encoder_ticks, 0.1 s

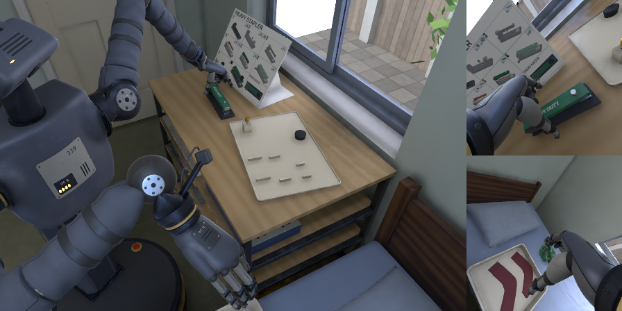R joints 98 18 -68 84 61 -98 59, 610 -37 309, 0 0 -100, 100 0 0, 96, tips 15 -12 123, 21 106 124, 4 106 125, -13 107 122, -28 104 102. L joints 27 137 -108 101 69 16 63, 54 730 82, 0 1 -100, -57 -82 -1, 70, tips 15 11 123, 15 -104 124, 6 -43 74, -10 -40 66, -21 -39 60. Torso joints 603. Base. Camera 806 -273 880, -41 60 -69, 84 54 -3
3161,2250,1270,3006,2743,935,2720,96,15,-12,123,21,106,124,4,106,125,-13,107,122,-28,104,102,2353,3605,820,3201,2832,2226,2769,70,15,11,123,15,-104,124,6,-43,74,-10,-40,66,-21,-39,60,603,0,0,2048

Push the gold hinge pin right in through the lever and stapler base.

3161,2250,1269,3004,2742,936,2719,96,15,-12,123,21,106,124,4,106,125,-13,107,122,-28,104,102,2332,3614,847,3216,2810,2231,2754,50,15,-3,124,15,-94,126,6,-43,74,-10,-40,65,-21,-39,60,603,0,0,2048
